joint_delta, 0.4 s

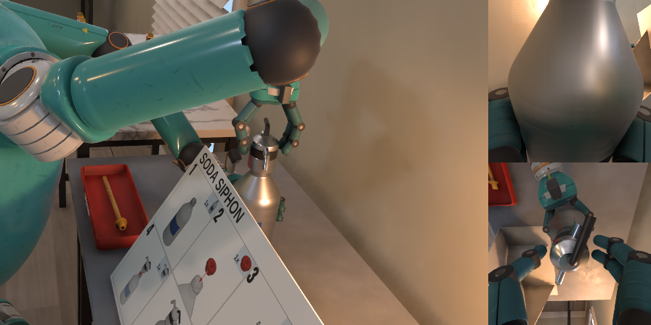R joints -30 129 60 109 -63 82 -115, 422 -305 246, 0 -1 -100, 93 -38 1, 64, tips 0 -41 146, 12 40 146, -12 39 146. L joints 105 6 -113 64 -105 -38 -71, 420 -337 109, -7 -100 -4, -100 7 1, 68, tips 0 50 145, 12 -35 145, -12 -36 146. Torso joints 422. Base. Camera -243 -840 646, 67 58 -46, 70 -70 15

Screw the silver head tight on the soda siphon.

R501499500502499499502491t500505500i500495500m500495500 L500500501502502503497485t500477499i500523495m500523495
